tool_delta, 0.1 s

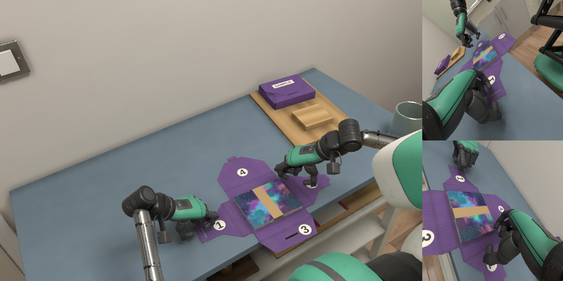R 174 781 698, -6 100 1, -92 -6 38, 25, tips 16 18 107, 17 72 108, 6 43 74, -10 40 66, -21 39 59. L -96 813 569, 9 99 4, -90 10 -43, 18, tips 17 -24 107, 17 -70 107, 6 -44 74, -10 -40 66, -21 -39 60. Base. Camera 822, -5 66 75, 100 8 0

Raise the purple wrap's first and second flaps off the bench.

R485487504499501482497t500502499i500496499m500501500r500501499l500500499 L500500500500500500501t500500500i500500500m500500501r500501500l501500500 B500500500
